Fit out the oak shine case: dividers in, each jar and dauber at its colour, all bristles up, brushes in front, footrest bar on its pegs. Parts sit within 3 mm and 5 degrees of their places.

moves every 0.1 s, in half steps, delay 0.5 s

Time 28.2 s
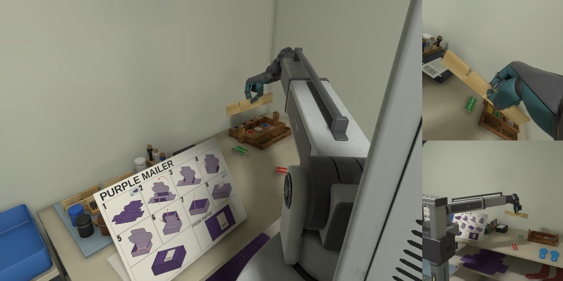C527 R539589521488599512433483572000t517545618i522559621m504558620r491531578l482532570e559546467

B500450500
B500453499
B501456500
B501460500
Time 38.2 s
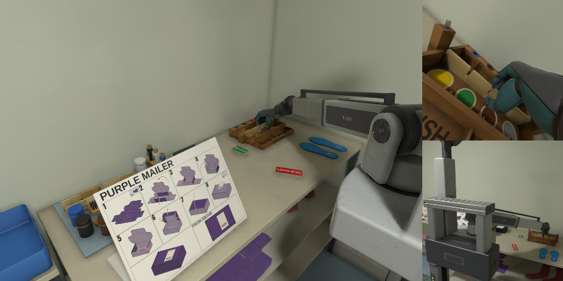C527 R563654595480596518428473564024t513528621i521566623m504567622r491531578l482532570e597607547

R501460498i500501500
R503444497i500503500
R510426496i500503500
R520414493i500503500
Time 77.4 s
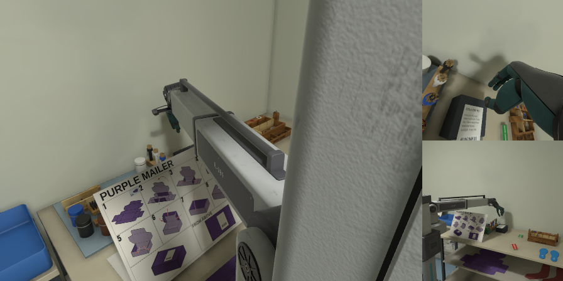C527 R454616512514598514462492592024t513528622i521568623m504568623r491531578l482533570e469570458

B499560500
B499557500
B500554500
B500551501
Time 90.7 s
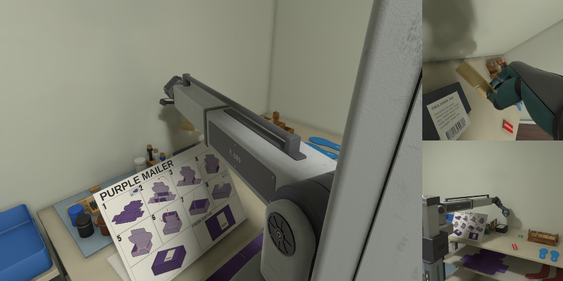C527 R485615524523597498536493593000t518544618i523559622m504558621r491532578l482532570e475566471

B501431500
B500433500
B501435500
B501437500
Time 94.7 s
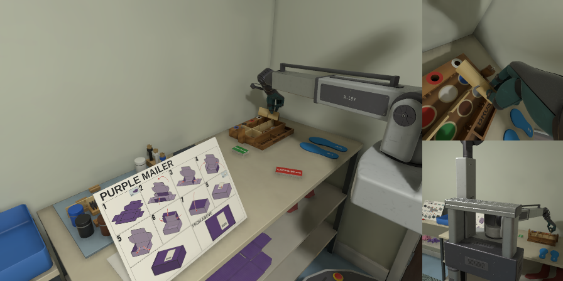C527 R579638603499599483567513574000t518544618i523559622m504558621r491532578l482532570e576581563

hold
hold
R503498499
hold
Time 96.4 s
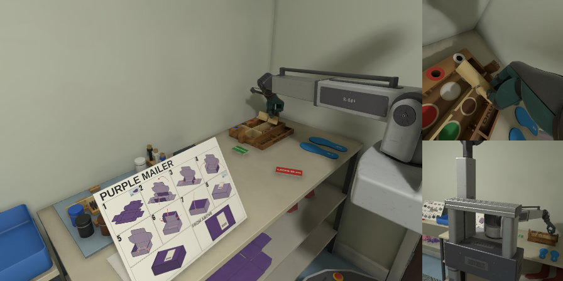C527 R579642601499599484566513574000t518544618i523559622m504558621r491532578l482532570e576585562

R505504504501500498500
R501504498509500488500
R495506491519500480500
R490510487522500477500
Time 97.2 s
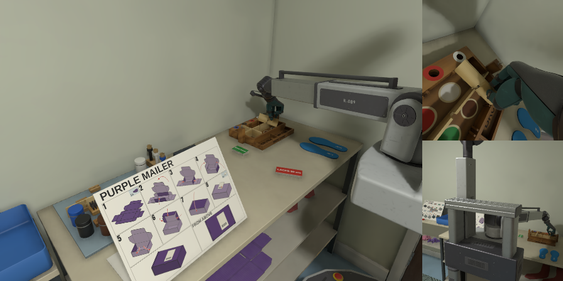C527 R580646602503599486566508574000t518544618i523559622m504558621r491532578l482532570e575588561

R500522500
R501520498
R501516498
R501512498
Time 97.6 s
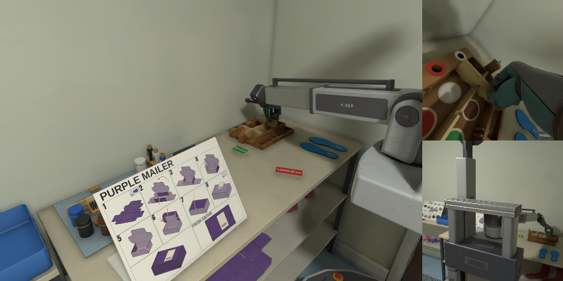C527 R578648600517598500566488574000t518544618i522560622m504558621r491532578l482532570e567595553

hold
R503502499
hold
hold
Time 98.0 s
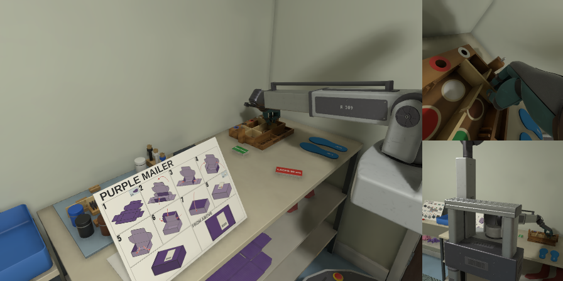C527 R578652600519598502566486574000t518544618i522560622m504558621r491532578l482532570e566599553

Rt499497500i500503501m500503500
Rt498492500
Ri499503501m501503500
Rt499491500i499503500m501503499
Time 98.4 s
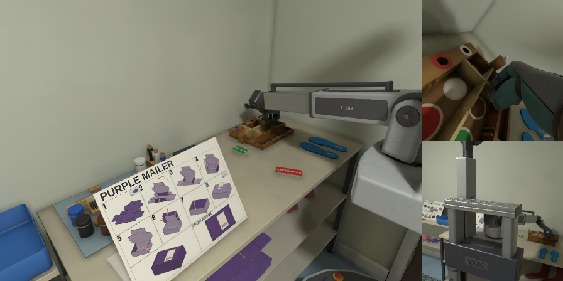C527 R577653600519598502566486574000t518545618i522560622m504558621r491532578l482532570e566601553

Rt498491502i499503500m500504500
Ri500503500m499506501
Rt498496502i500503500m499504502
Rt499497502i500503500
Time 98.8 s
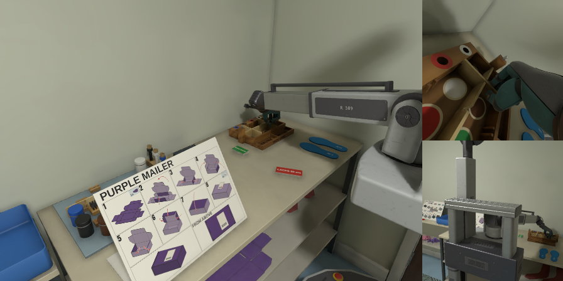C527 R578654600519598502566486574006t517540618i522562623m504561621r491532578l482532570e566601553

Rt499498502
Ri499500500
hold
hold
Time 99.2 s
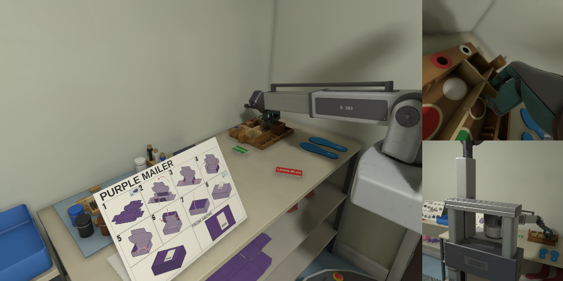C527 R578654600519598502566486574020t515530620i521566623m504566621r491532578l482532570e566601553

R500490500
R500476500
R503458499
R502442501
R499424504
R496414505
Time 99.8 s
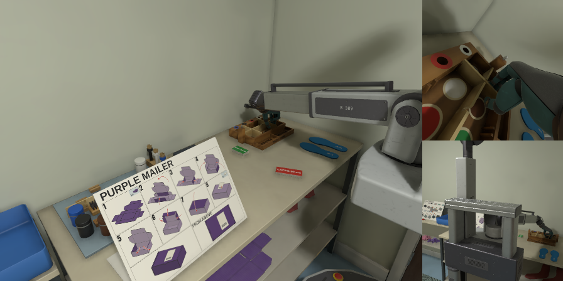C527 R578654600519598502566486574024t514528622i521567623m504567623r491532578l482532570e566601553

R495418507497494501500
R494432509497486501500
R495456507495478502500
R499478504492470503500
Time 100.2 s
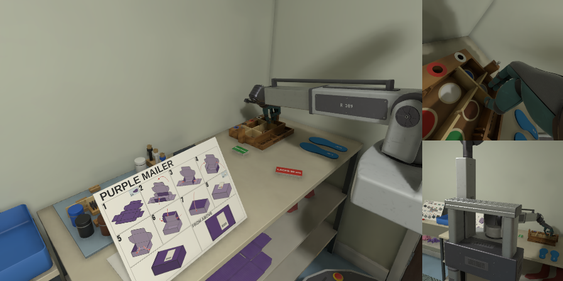C527 R577644601519598502566486574024t514528622i521567623m504567623r491532578l482532570e566593553

R499486502492466503500
R499488502492464503500
R501490503491464505500
R499490504493466506500
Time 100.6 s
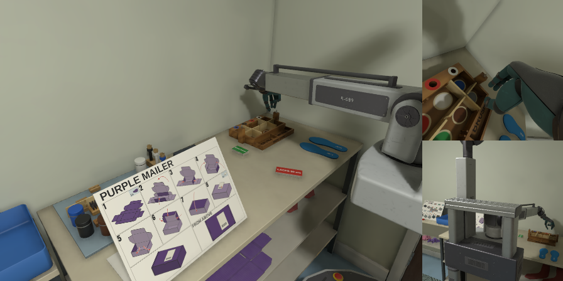C527 R576627602518598501562488577024t514528622i521567623m504567623r491532578l482532570e567577553

R496486505494466504500
R498486506492464503500
R498486506491464505500
R495486507491466505500
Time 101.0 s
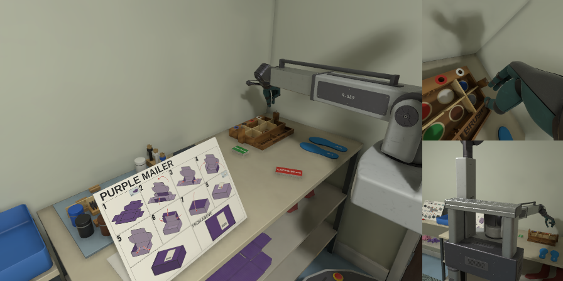C527 R575623603516599499541494591024t514528622i521567623m504567623r491532578l482532570e573572552

R497486507491466505500
R496488505491466505500
R496492505492466503500
R498496506492468503500
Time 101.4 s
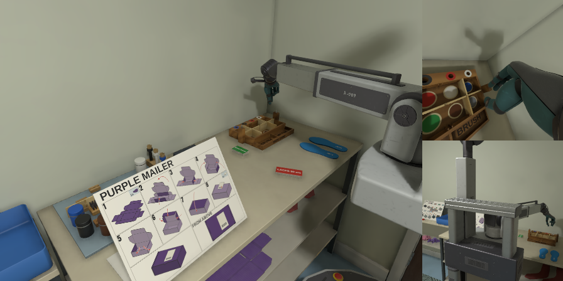C527 R574619604514599497511501599024t514528622i521567623m504567623r491532578l482532570e581567553

R499498504494472504500
R499500502496478505500
R499510502497488503500
R499518502
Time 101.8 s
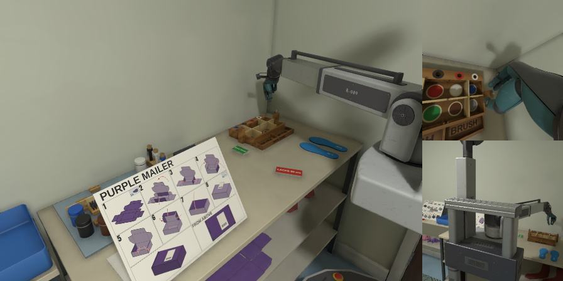C527 R573617606512599494488507599024t514528622i521567623m504567623r491532578l482532570e585564556

R500514500
R501506498500500500500
hold
hold
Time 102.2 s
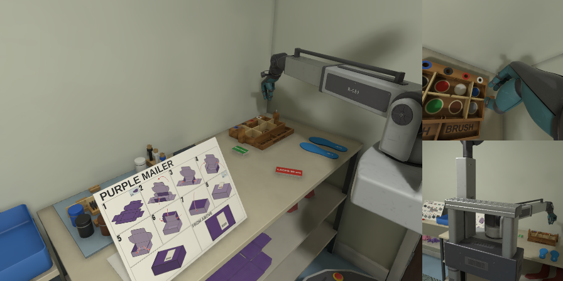C527 R572616607511599492467511594024t514528622i521567623m504567623r491532578l482532570e590562560

B500501500
B500504500
B500509500
B500514500
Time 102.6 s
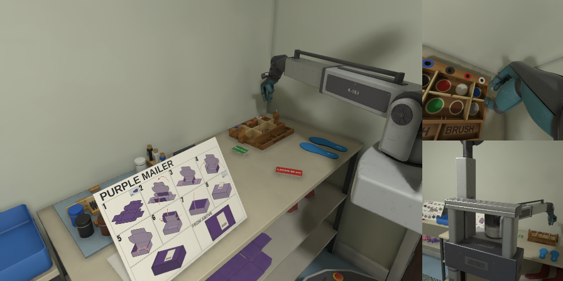C527 R572619607511599492465512593024t514528622i521567623m504567623r491532578l482532570e590564561

B500518501
B500523501
R501500498 B500527500
B500532500
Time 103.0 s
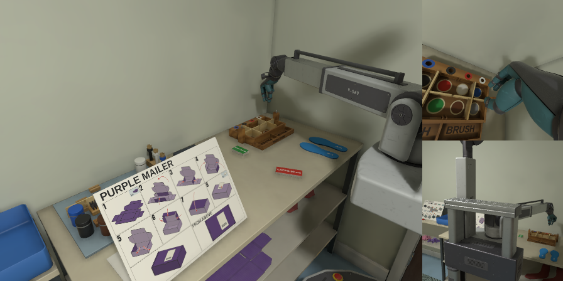C527 R570619606511599491465512593024t514528622i521567623m504567623r491532578l482532570e588564559

B499535501
B499539501
B500544501
B500548501
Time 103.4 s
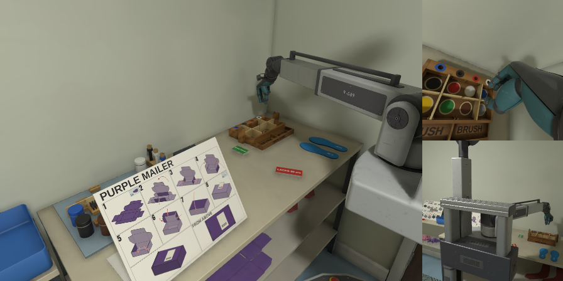C527 R564619600511599491465512593024t514528622i521567623m504567623r491532578l482532570e583564555

B500551501
B500554501
B499559502
B499562501
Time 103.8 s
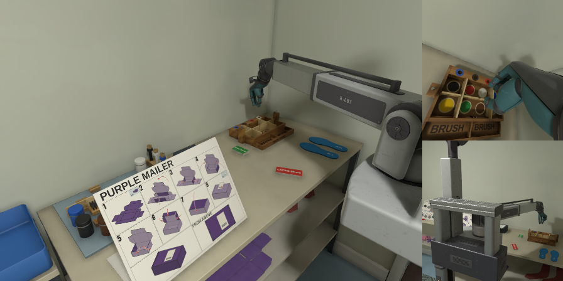C527 R549619587511599491465512593024t514528622i521567623m504567623r491532578l482532570e565566544

B500564501
B500565501
B500566501
B500568501
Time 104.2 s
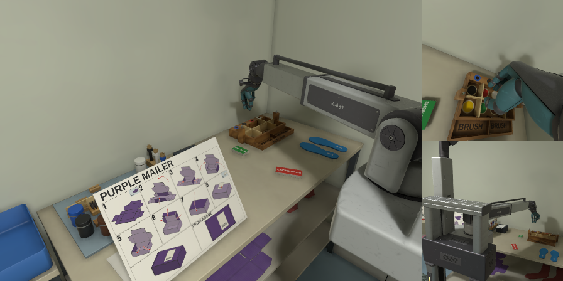C527 R538618574509599491465512593024t514528622i521567623m504567623r491532578l482532570e552566532

B500569501
B499571501
R513492486502500501500 B501575498
B499574501
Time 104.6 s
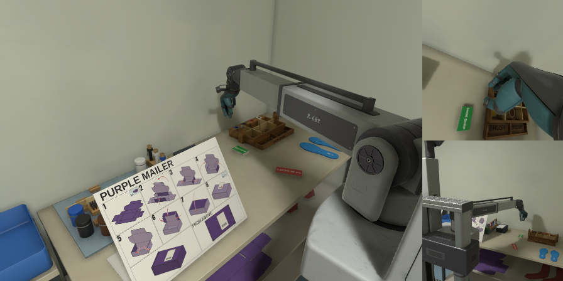C527 R512618553511599492465512593024t514528622i521567623m504567623r491532578l482532570e527566511

B498573502
B499572502
B500571502
B500571502
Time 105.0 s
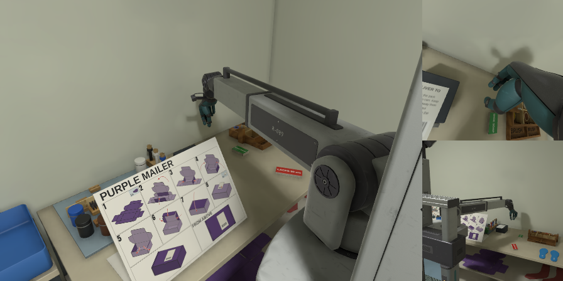C527 R487621534512599491464513593024t514528622i521567623m504567623r491532578l482532570e505566489

B499573503
B500571502
B500568501
B500566500
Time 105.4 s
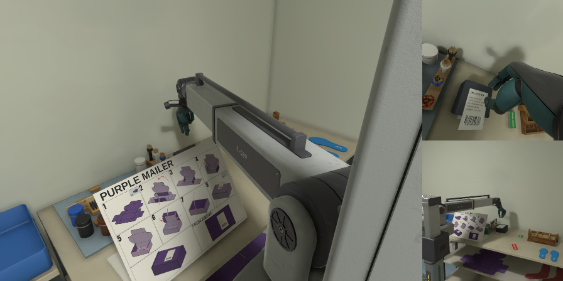C527 R464619509511599492464512593024t514528622i521567623m504567623r491532578l482532570e482565465

B500563500
B499561501
B499558501
B500556501
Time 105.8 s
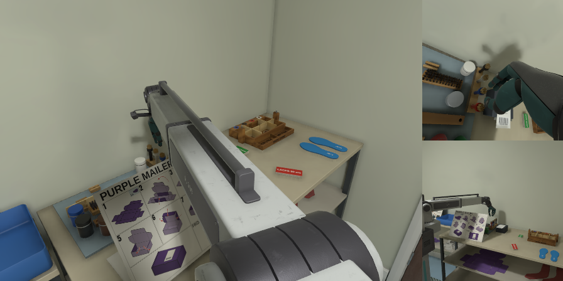C527 R439619487511599492463512592024t514528622i521567623m504567623r491532578l482532570e459567446

B500553501
B500550501
B500546501
B499542501
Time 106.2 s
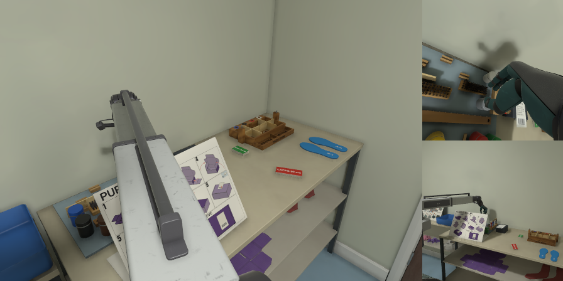C527 R418619467511599492463511592024t514528622i521567623m504567623r491532578l482532570e438567426

B499538501
B500535500
B500531500
B500526501
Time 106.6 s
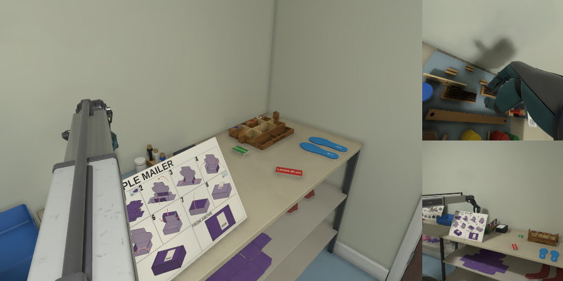C527 R401618451511599492463511592024t514528622i521567623m504567623r491532578l482532570e420567410

B500521501
B500516500
B500512500
B500508500
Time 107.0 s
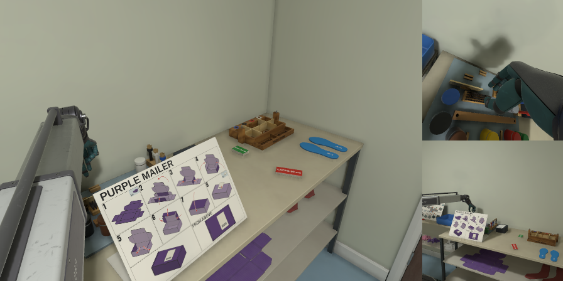C527 R389618439511599492463511592024t514528622i521567623m504567623r491532578l482532570e407567397

hold
B506502500
B514503500
B515503500
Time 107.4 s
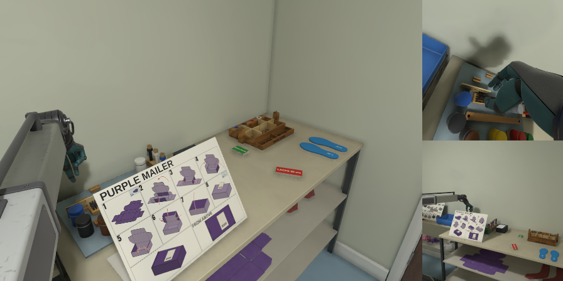C527 R382618433511599492463511592024t514528622i521567623m504567623r491532578l482532570e400567391

B508502500
hold
hold
hold
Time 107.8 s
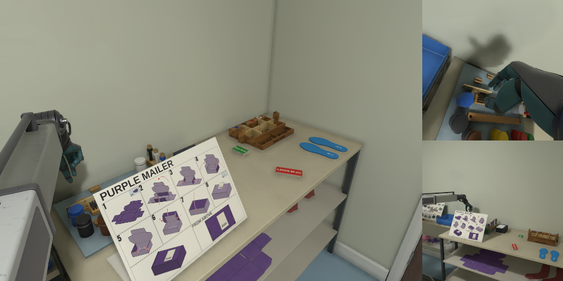C527 R380618433511599492463511592024t514528622i521567623m504567623r491532578l482532570e398567390

hold
hold
R499502502500496500500t501504500i503496500m502498500
R499502502497492501500t502503500i503497500m502500500
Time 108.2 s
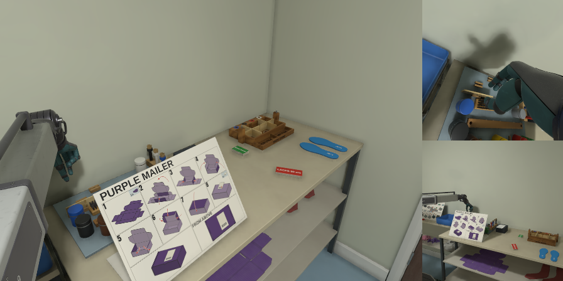C527 R377619435511599492463512592024t514528622i521567623m504567623r491532578l482532570e394567392

R498504504495486502500t502508498i502494499m502497499r500499498l501500499
R498504506495480502500t501501500i501499500m501498500r500500499l501500500
R498504506495474502500t500503499i500498500m500499500r500500499
R497506507492470503500t501507498i499496499m500497499r500499497l501500498
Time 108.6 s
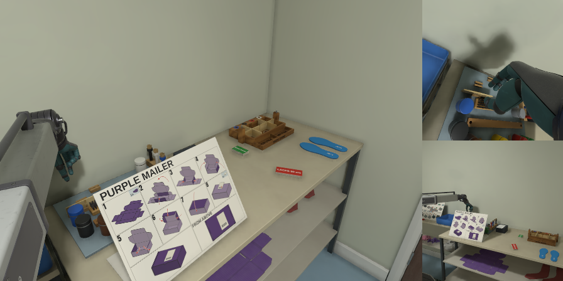C527 R377619435511599492462511592024t514528622i521567623m504567623r491532578l482532570e394567392

R497516512492472503500t500498501i500501500m500499501r500499500l500500501
R497532516492476503500r500500501
R495560517495486502500m500500501
R494582515
